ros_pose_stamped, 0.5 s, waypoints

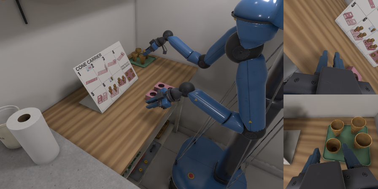R 711 -249 980, 71 15 -69, 21 -98 0, 63. L 410 261 960, 76 23 -60, 52 -78 35, 20. Base. Camera 101 868 1591, 39 -67 -64, -86 -50 0
right_pose: {position: {x: 0.7113, y: -0.2485, z: 0.9796}, orientation: {x: -0.913, y: -0.096, z: -0.394, w: 0.040}}
right_gripper: {position: 0.0634}
left_pose: {position: {x: 0.4096, y: 0.2607, z: 0.9599}, orientation: {x: 0.832, y: 0.331, z: 0.443, w: 0.036}}
left_gripper: {position: 0.0198}
base: {forward: 0.0000, left: 0.0000, turn_left: 0.000}

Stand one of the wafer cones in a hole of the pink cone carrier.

right_pose: {position: {x: 0.7135, y: -0.2555, z: 0.9613}, orientation: {x: -0.916, y: -0.091, z: -0.389, w: 0.039}}
left_pose: {position: {x: 0.4093, y: 0.2611, z: 0.9599}, orientation: {x: 0.832, y: 0.331, z: 0.444, w: 0.036}}
